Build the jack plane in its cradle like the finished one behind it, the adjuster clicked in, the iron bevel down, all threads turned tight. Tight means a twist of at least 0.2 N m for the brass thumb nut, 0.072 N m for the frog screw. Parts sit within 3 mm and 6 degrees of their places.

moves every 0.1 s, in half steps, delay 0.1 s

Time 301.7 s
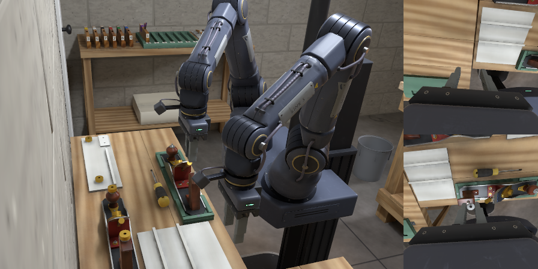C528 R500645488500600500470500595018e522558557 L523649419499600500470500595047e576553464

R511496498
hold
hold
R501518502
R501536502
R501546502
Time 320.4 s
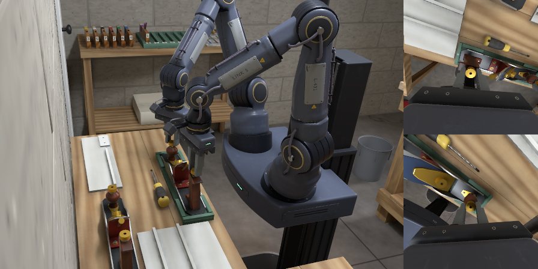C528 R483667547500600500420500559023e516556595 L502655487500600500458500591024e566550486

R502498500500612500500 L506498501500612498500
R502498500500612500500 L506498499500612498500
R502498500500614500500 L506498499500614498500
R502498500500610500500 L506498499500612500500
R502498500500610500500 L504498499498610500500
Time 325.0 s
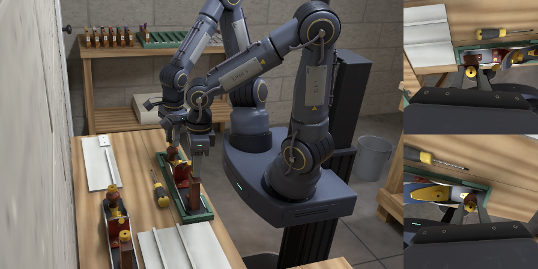C528 R483668547501600500433500574031e520554589 L503655487500600500477500597030e566550483

R502498500500390502500 L502498500500390500500e497500540
R502500500500390500500 L502498500500390500500
R502500500500388500500 L502498500500388500500
R502500500500386500500 L502500500500386500500
R502498500500390500500 L502500500500390500500
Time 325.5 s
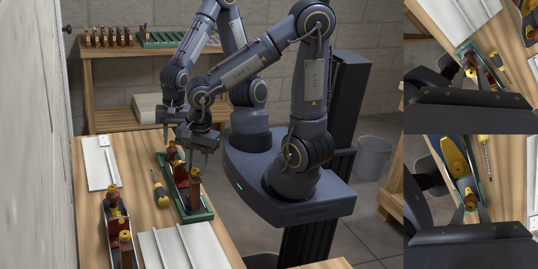C528 R483668547500600500401500484031e517555593 L503655487500600500406500533030e566550493

R502498500500388500500 L502500500500388500500e492510568
R502498500500388500500 L502498500500388500500
R502500500500388500500 L502498500500390500500
R502500500500388500500 L502498500500388500500
R502500500500386500500 L502500500500388500500
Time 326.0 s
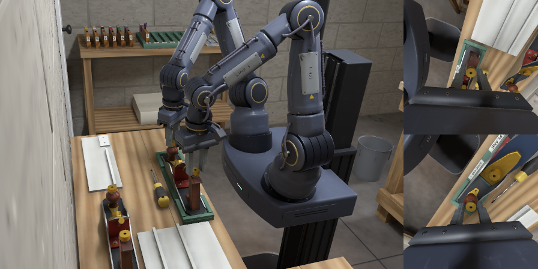C528 R483668547500600500461500408031e514557597 L503655487500600500421500438030e564553509

R502498500500388502500 L502500500500388500500
R502498499500390502500e494504509 L502500499500390500500
R502498499500396500469 L502500499500396500470
R502500499500432500500 L502500500500434500500
R502500500500474500500 L502500500500474500500
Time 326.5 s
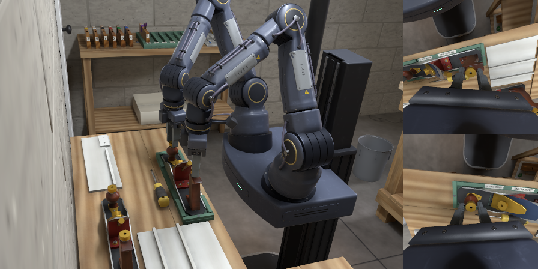C528 R483668547500600500553500415031e512558600 L503655487500600500506500400030e559560528

R502498499500496500500
R502498500
hold
hold
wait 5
R502498500500544500500 L502500500500546500500
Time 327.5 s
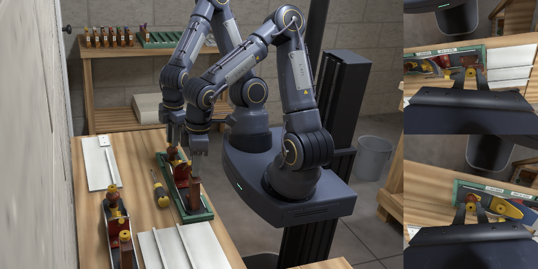C528 R483668547500600500557500418024e511559600 L503655487500600500510500401024e558562530

R502498500500590500500 L504500501500590500500
R502498500500612500500 L504500501500612500500
R502498500500610500500 L504500501500610500500
R502498500500612500500 L504500501500612500500
R502498500500612500500 L504500501500612500500
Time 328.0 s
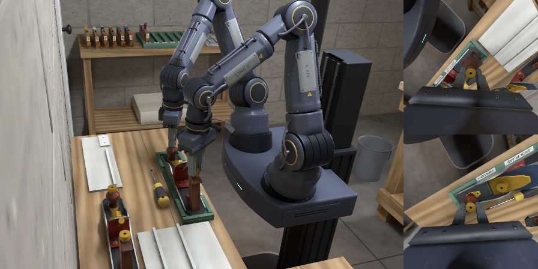C528 R483668547500600500481500402024e513557598 L503655487500600500436500423024e562555517

R502498500500614500500 L504500501500614500500
R502498500500612500500 L504500501500614500500
R502498500500610500500 L504500501502612500500
R502498500500612500500 L504500501502612499500
R502498500500612500500 L504500501500612498500
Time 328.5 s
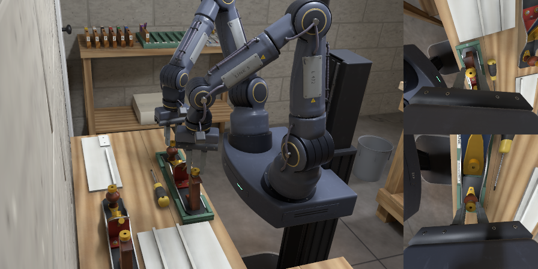C528 R483668547500600500407500465024e516556595 L502655487500600500401500514024e565550499

R502498500500610500500e515492479 L504500501500612500500
R502498500500612500500 L504500501500612500500
R502498500500612500500 L504500501500610498500
R502498500500612500500 L504500501500610498500
R502498500500612500500 L504500501500614500500e498502473
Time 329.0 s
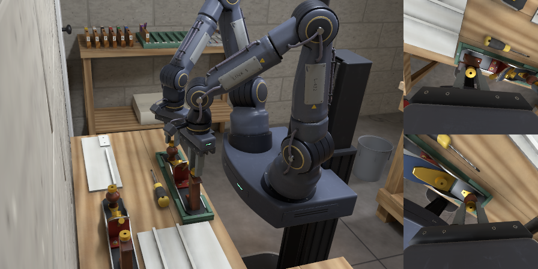C528 R483668547500600500420500560024e519554590 L502655487500600500459500591024e566550486

R502498500500610500500 L504500501500610500500
R502498500500614500500 L504500501500612500500
R502498500500614500500 L504500501500612500500
R502498500500610500500 L504500501500612500500
R502498500500612500500 L504500501500614500500
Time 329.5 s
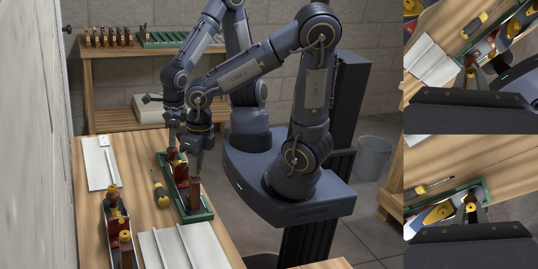C528 R483668547500600500508500600024e522553585 L502655487500600500554500584024e566551478

R502498500500610500500 L504500501500610500500
R502498500500614500500 L504500501500612500500
R502498500500614500500 L504500501500614500500e498502491
R502498500500610500500 L504500501500610500500
R502498500500612500500 L504500501500612500500
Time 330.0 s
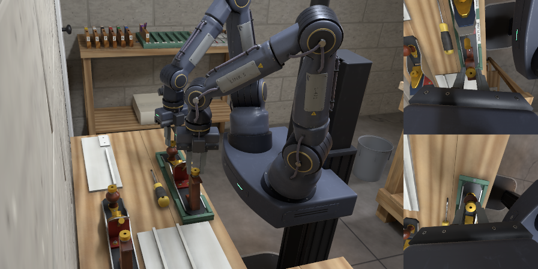C528 R483668547500600500588500547023e526552579 L502655487500600500600500499024e565551473

R502498500500610500500e525500456 L504500501500610500500
R502498500500612500500 L502500500500612500500
R502498500502612500500 L502500500500612500500
R502498500502612500500 L502500500500612500500
R504500501502612500500e531512437 L502500500500612500500
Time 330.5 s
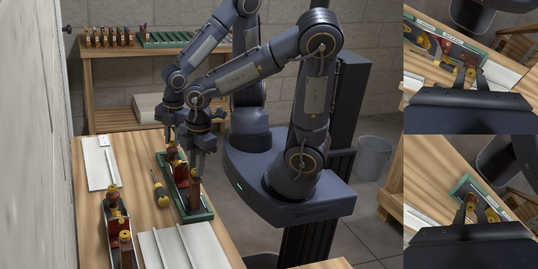C528 R483668547500600500587500451023e533552569 L502655487500600500553500415024e565552470

R504500501500602500500e540522415 L502500500500604500500
R502498500500566500500 L502500500500566500500
L502500500500526500500
hold
hold
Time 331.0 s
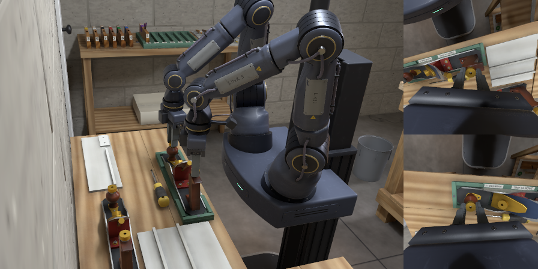C528 R483668547500600500544500410023e540555555 L503656487500600500496500400024e564553468

R502498500500500500510 L504500501500500500510
R502498500500500500508 L504500501500500500506
hold
hold
R501500502500492500500e502504492 L500498502500492500500
R501500502500454500500e500502498 L500498502500456500500
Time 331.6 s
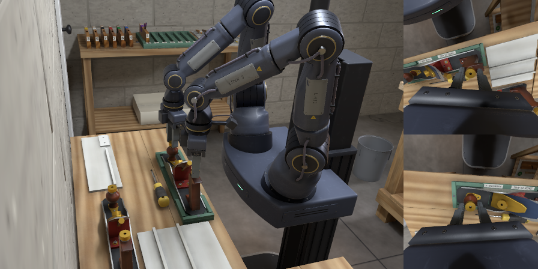C528 R483668547500600500544500410031e540555555 L503656487500600500496500400030e565553468

R502500500500414500500 L502498500500416500500
R501498502500394500500 L502498500500394502500
R501498502500390500500e467482564 L501498502500388502500e502494517
R501498502500388500500 L501498502500386500500
R502498500500390500500 L501500502500388500500
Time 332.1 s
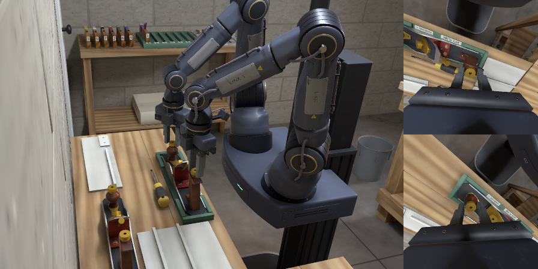C528 R483668547500600500592500461031e536553562 L503656487500600500562500421030e565552470

R502500500500390500500 L502500500500390500500
R502500500498386500500 L502498500500388500500
R501498502498386500500 L502498500500386500500
R501498502500388500500 L502498500500386500500e499496522
R502498500500388500500 L502500500500388500500
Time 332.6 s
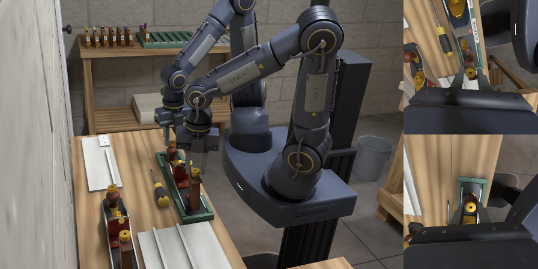C528 R483668547500600500582500557031e529552575 L503656487500600500600500509030e565551473

R502500500500390500500 L502500500500388500500
R502500500500390500500 L502500500500390498500
R502498500500388500500 L502498500500388498500
R502498500500388500500 L502498500500388500500
R502498500500388500500 L502498500500386500500
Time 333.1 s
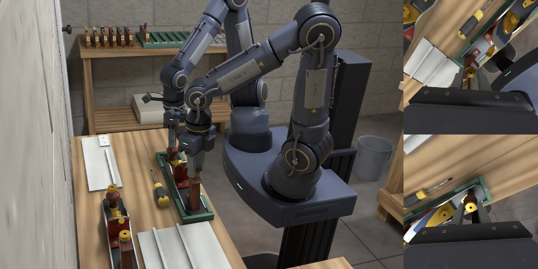C528 R483668547500600500497500600031e524552583 L503656487500600500546500589030e565550478

R502500500500390500500 L502498500500388500500e501498533
R502500500500388500500 L502498500500388500500
R502498500500390500500 L501500502498390500500
R502498500500390500500 L502500500500390500500
R502500500500390500500 L502498500500390500500
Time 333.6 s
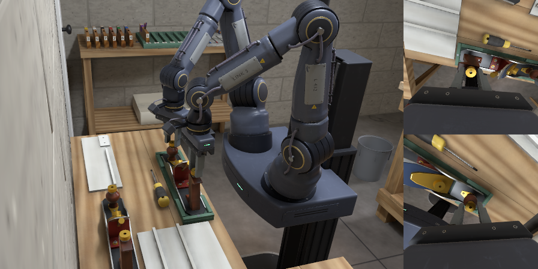C528 R483668547500600500414500550031e520554589 L503656487500600500448500586030e565550486

R502500500498388500500 L502498500500390500500e499502549
R502498500500390500500 L502500500500390500500
R502498500500388500500 L502500500500388500500
R502498500500390500500e492504508 L502500500500390500500
R502500500500388500500 L502498500500388500500
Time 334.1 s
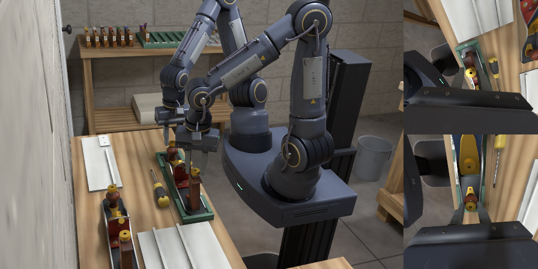C528 R483668547500600500411500455031e517555593 L503656487500600500400500504030e565550498

R502500500500388500500 L502498500500388500500
R502500500500388500500 L502500500498388500500
R500498500500388500500 L502500500498390500500
R502498499498386500500 L502498500500388500500
R502498500498390500500 L502498500500390500500
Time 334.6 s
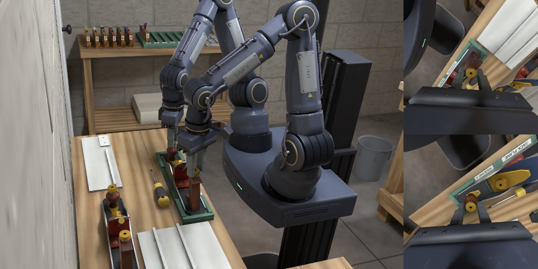C528 R483668547500600500491500400031e514557596 L503656487500600500444500417030e562555516

R502500500500398502469 L502500499500398500470
R502500500500432502500 L502500499500434500500
R502498499500472500500 L502500499500474500500
R502498499
hold
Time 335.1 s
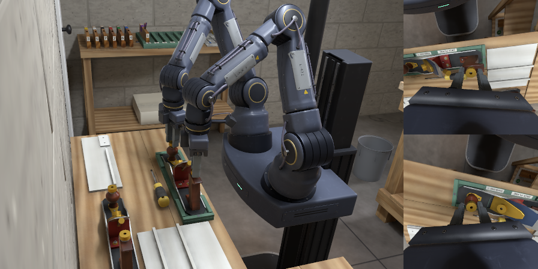C528 R483668547500600500557500418031e512558599 L502656487500600500510500400029e558561529

hold
hold
hold
R502500500500546500500 L504500501500544500500
R502500500500590500500 L504500501500588500500
R502500500500612500500 L504500501500612500500
